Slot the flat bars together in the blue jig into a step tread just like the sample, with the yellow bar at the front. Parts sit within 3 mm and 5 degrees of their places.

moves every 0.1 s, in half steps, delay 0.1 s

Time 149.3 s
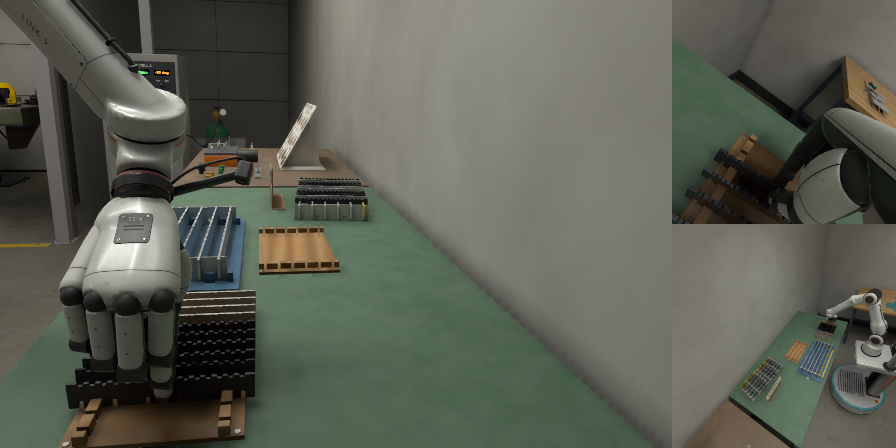C515 R456574369500600500515500401000t521555676i523576678m509562604r486557593l470556584e369440411

Rm500500495r500500496l501501496
R498496500t502514496i503486495m500500495r500500496l501501496
R498486500r500500496
R498470500m500500496r500501496l501501497
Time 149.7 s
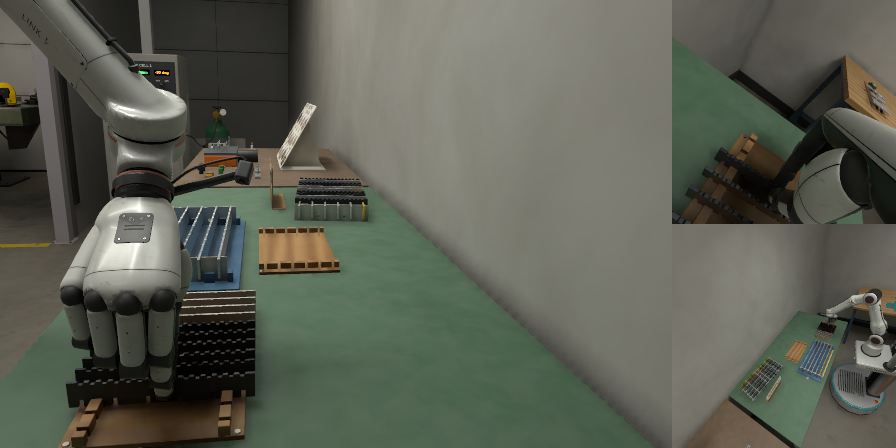C515 R456573369500600500515500401000t522556676i524576678m509561598r486557588l470557579e369440411

R498450502i502485494m500500496r500501496l500501497
R497438509
R491448532m500501496r500501496l500501497
R484464560500500502500
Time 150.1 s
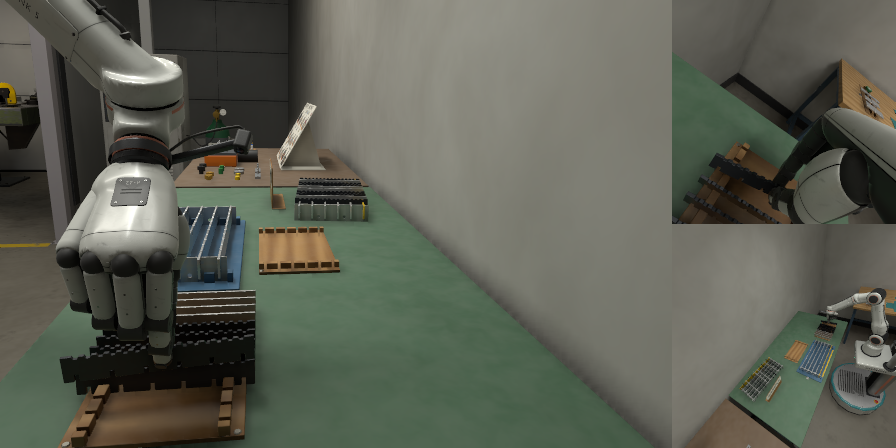C515 R455563370501600500515500401000t522556676i524576678m509561593r486558583l469558575e363437413

R479478585498500502500
R475488600498502502500m500502498r499502498l500501498
R472496605499502504500
R473496608
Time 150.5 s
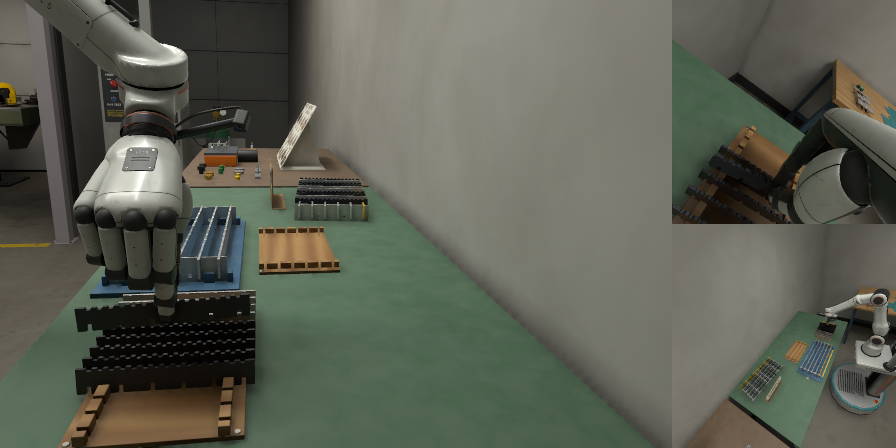C515 R451558389500600498514498401000t522556676i524576678m509563590r486559580l469559573e357435418

R473498608501500504500
R473498608501502504500
R473498608
R474498606503500504500
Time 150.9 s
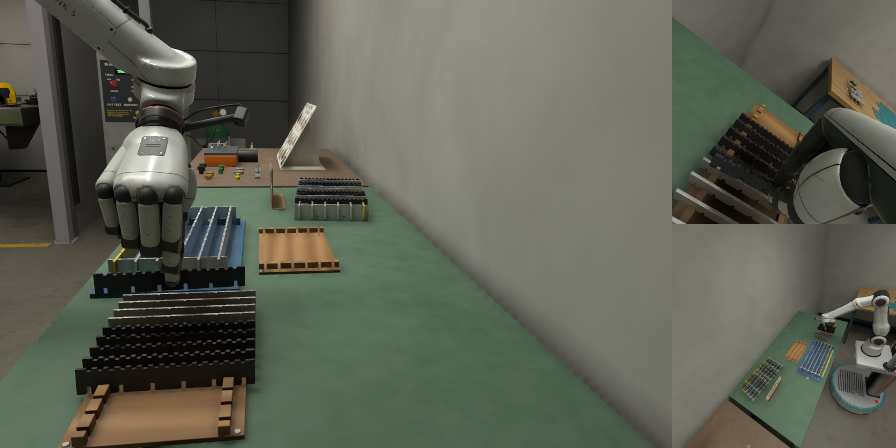C515 R446558412499600496513497401000t522556676i524576678m509564589r486560580l469559572e355435423

R472498607501500504500
R473498608501502504500
R474498606
R474498606503502504500
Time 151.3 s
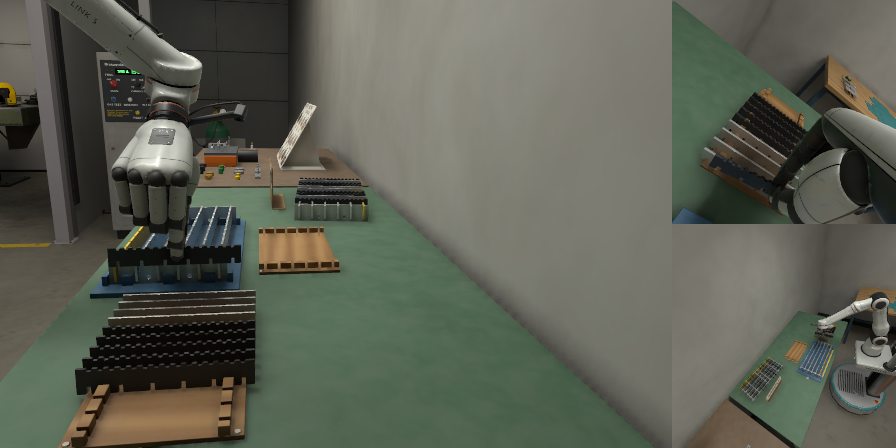C515 R440557435498600495512495401000t522556676i524576678m509564589r486560580l469559572e356436430

R472498607501502506500
R474498604
R474498606501500504500
R472498607
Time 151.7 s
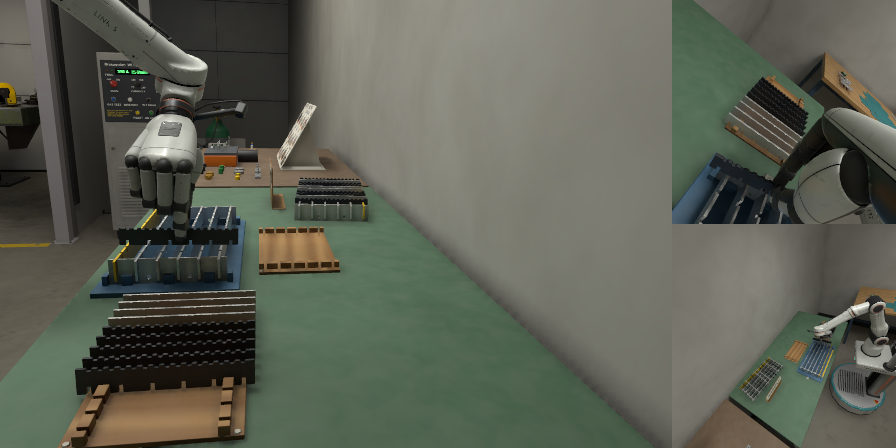C515 R435556458496600494511495401000t522556676i524576678m509564589r486560580l469559572e359439439

R472498605501502504500
R474498604
R474498606
R474498606503500504500
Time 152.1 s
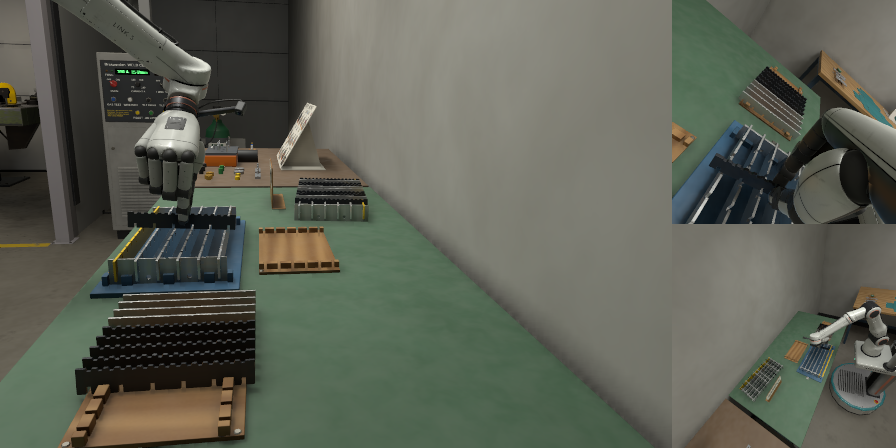C515 R429556481494600493510493401000t522556676i524576678m509564589r486560580l469559572e361444450

R472496607501502504500t503513495i501486495r500501499
R474496604
R474498604500500502500
R474498604501500504500
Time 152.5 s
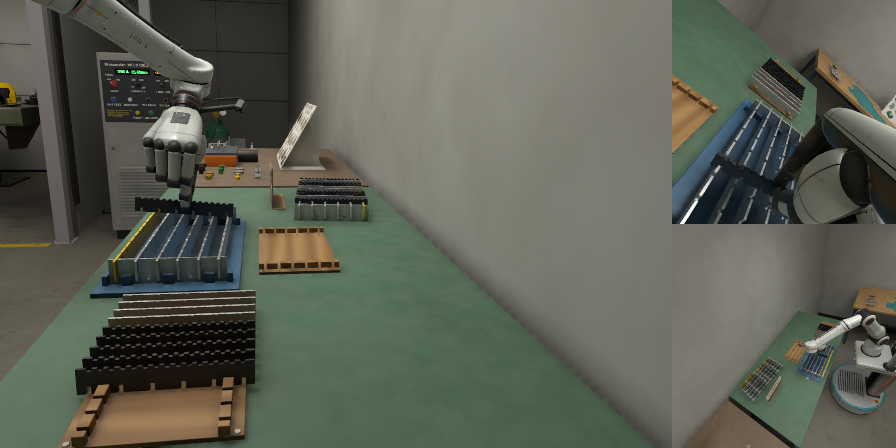C515 R424555504493599492509492401000t521556676i523576678m509564589r486561579l469559572e364452463

R476498604
R477500598502502502500
R478504583
R483510566502500502500
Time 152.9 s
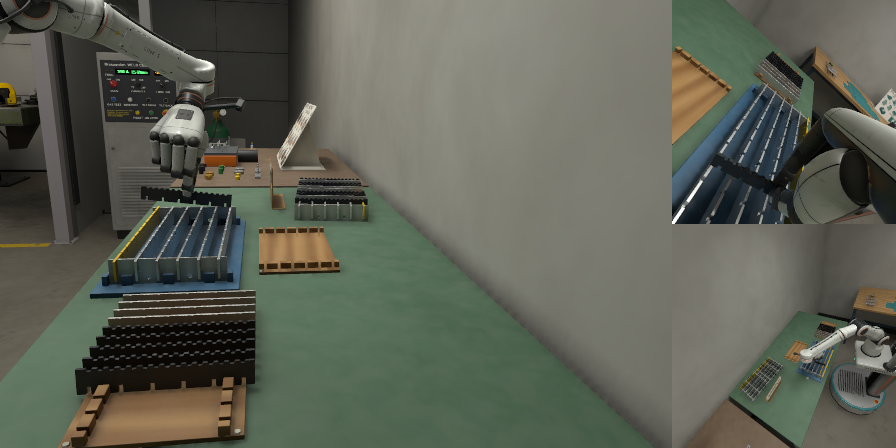C515 R419555526491599491508492401000t521556676i523575678m509564589r486561579l469559572e365464477

R489512543502500502500
R494512523
R497506509502500500500
hold
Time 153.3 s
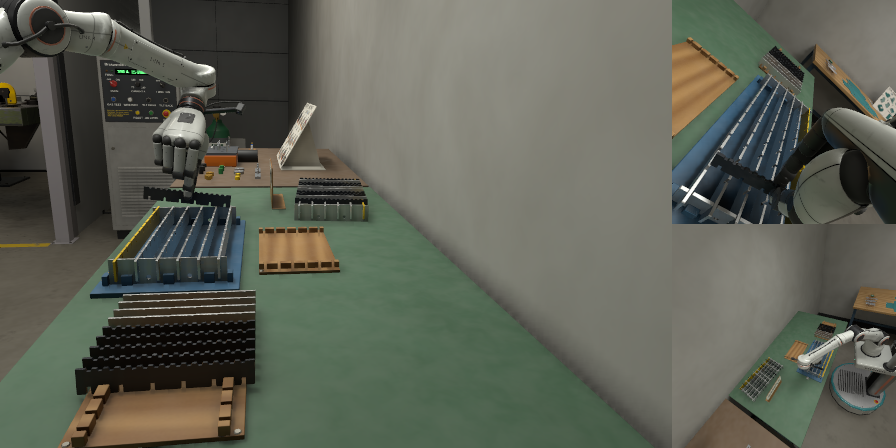C515 R417557535490599491508492401000t521556676i523575678m509564589r486561579l469559572e366474484

hold
hold
hold
R501498496
R501498494
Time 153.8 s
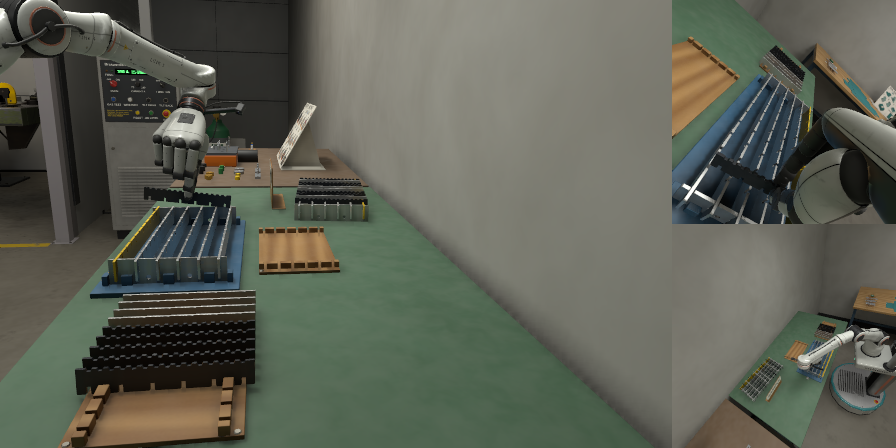C515 R417557535490599491508492401000t521556676i523575678m509564589r486561579l469559572e366474484

hold
hold
hold
R500500498
R500502498500502498500
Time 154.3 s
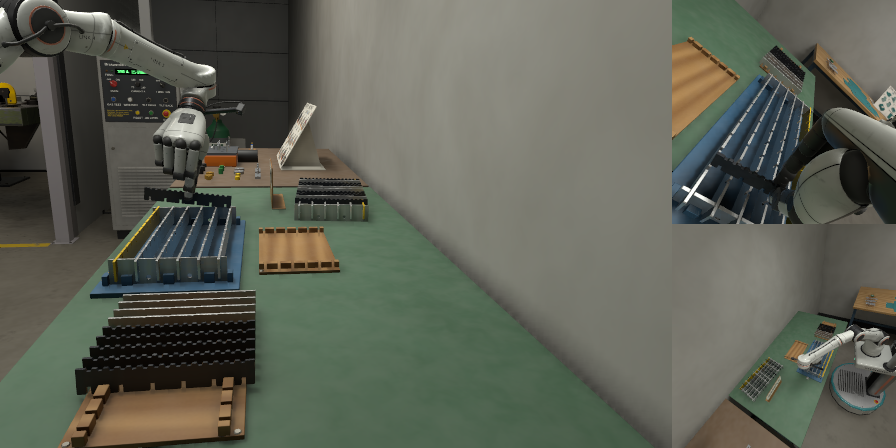C515 R417557534490599491508492401000t521556676i523575678m509564589r486561579l469559572e366474484

R500506498
R500508498
R500508498
R498504500
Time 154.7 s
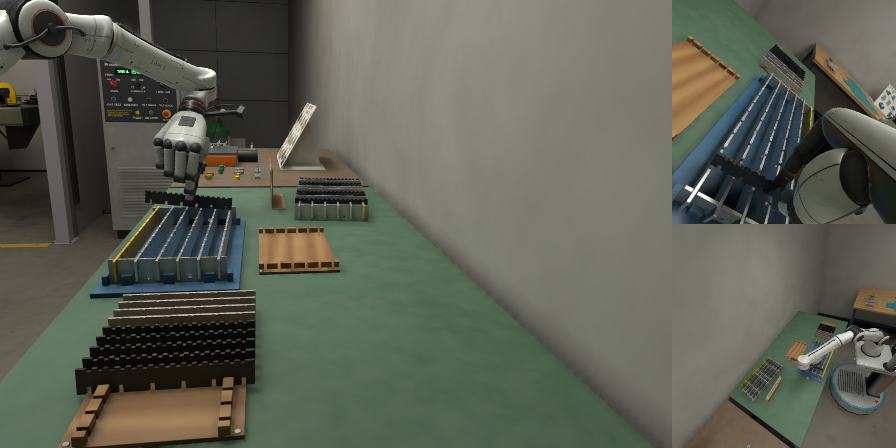C515 R417559535491599491507492401000t521556676i523575678m509564589r486561579l469559572e366475484

R497500505
R497500507
R497500505
R498500500
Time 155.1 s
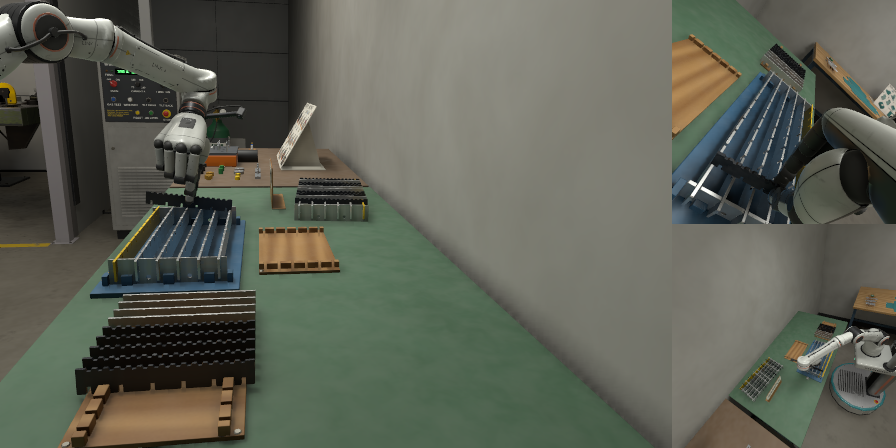C515 R417560536491599491507492401000t522556676i523576678m509564589r486561579l469559572e366476485

R499500496
R501502492
R502502487
hold
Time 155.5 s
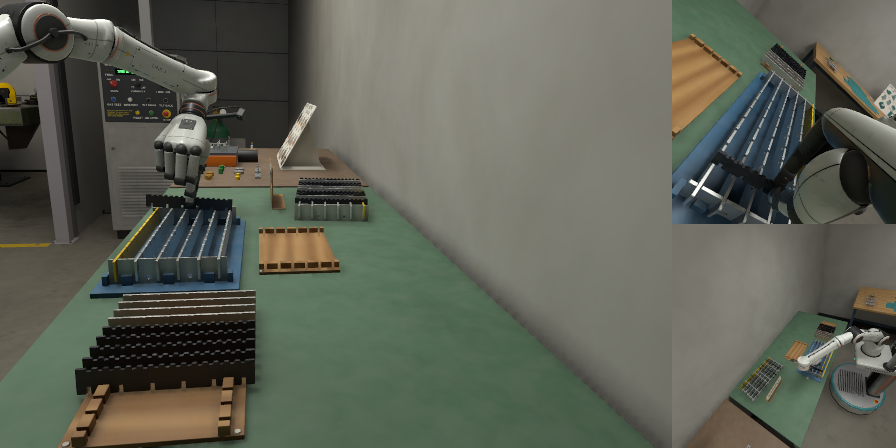C515 R417561535491599491507492401000t522556676i523576678m509564589r486561579l469559572e366476485

R498498500
R497500505
R500500498
R500500490
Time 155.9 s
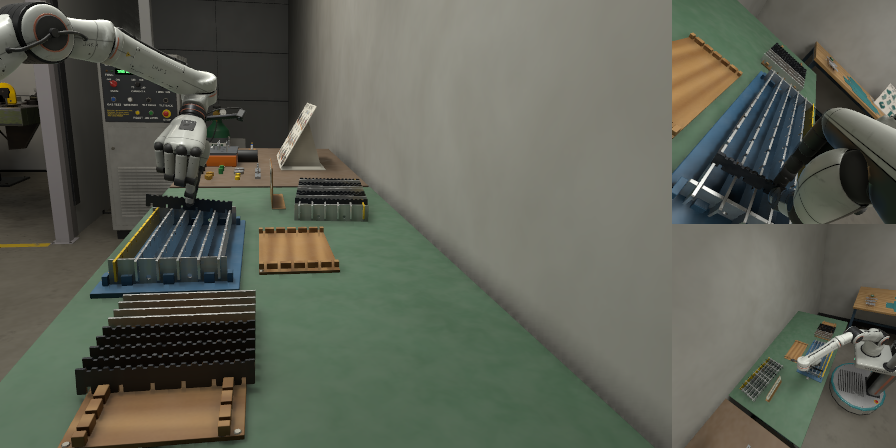C515 R417561536491599491507492401000t522556676i523576678m509564589r486561579l469559572e366476485

R499500494
R499500504500500498500
R499502504
R499502496501500496500
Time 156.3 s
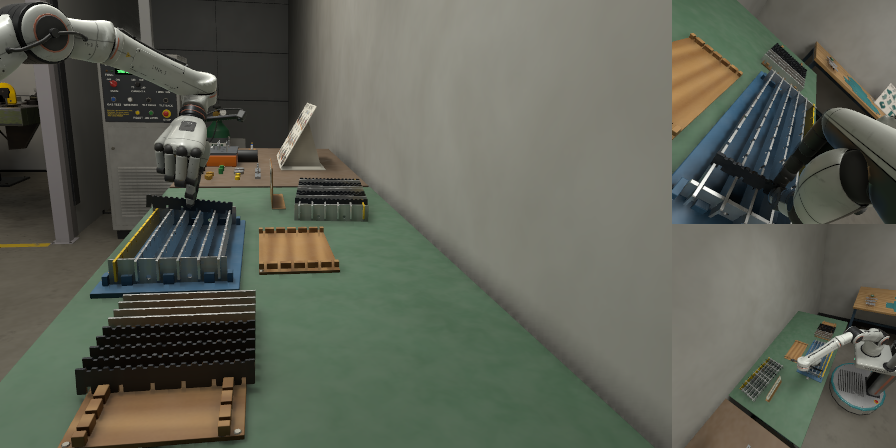C515 R417562536492599491507492401000t522556675i523576678m509564589r486561579l469559572e367477485

R500502490
R499500496501500496500
R498500502501500496500
R498500502501500496500
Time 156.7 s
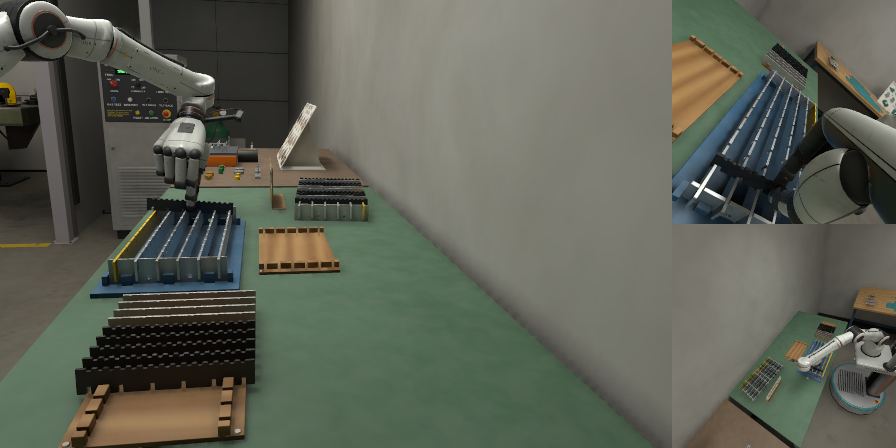C515 R418563535494599492507492401000t522556675i523576678m509564589r486561579l469559572e366475485

R498504498501500494500
R497504494501500494500
R497504494
R501502496502500498500
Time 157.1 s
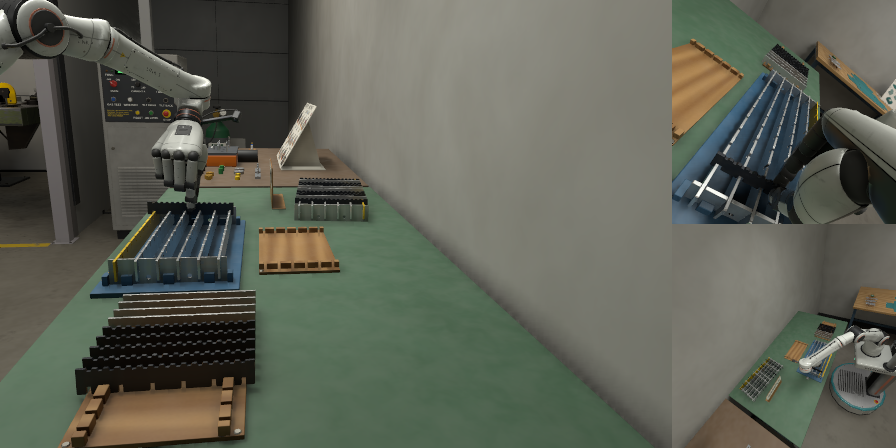C515 R417564535498600492507492401000t522556675i523576678m509564589r486561579l469559572e365474485

R504502497
R504500499
R504502499
hold
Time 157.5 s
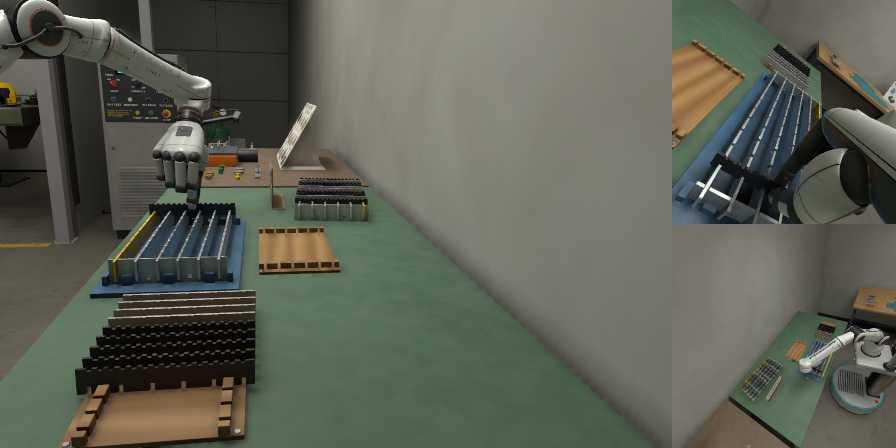C515 R418565536499600492507492401000t522556675i523576678m509564589r486561579l469559572e365474485

R495500497502500498500
R495502495
R497506496499500496500
R500508498
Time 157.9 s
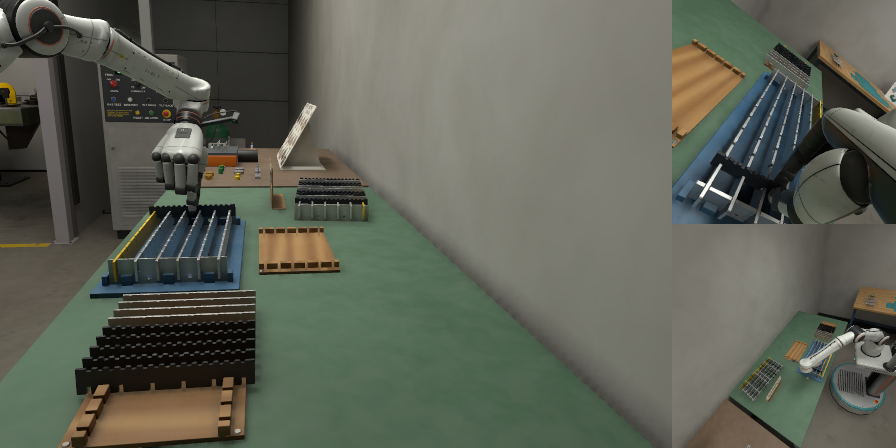C515 R418566535500600493507493400000t522556676i523575678m509564589r486561579l469559572e365474485

hold
R500498498502500500500
hold
hold
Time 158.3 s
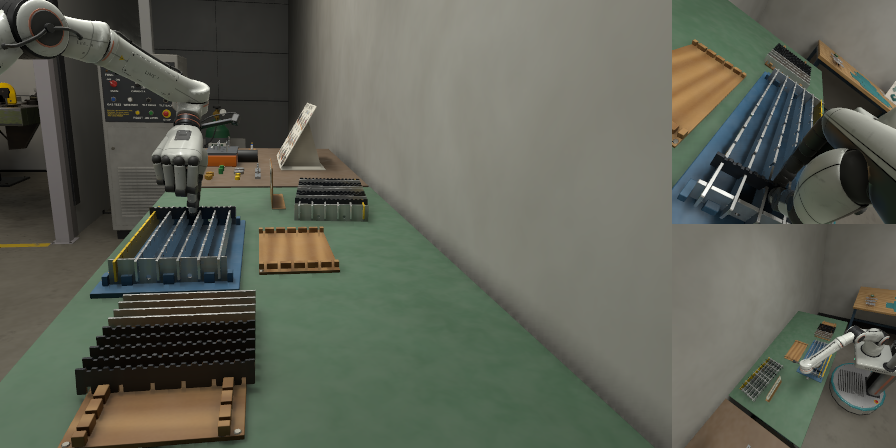C515 R418567536501600493507493400000t522556675i523575678m509564589r486561579l469559572e364475485

R497500496t503511497i502490497
Rt501504499i501497499
Rt500499500i500501500
R499502496t500499500
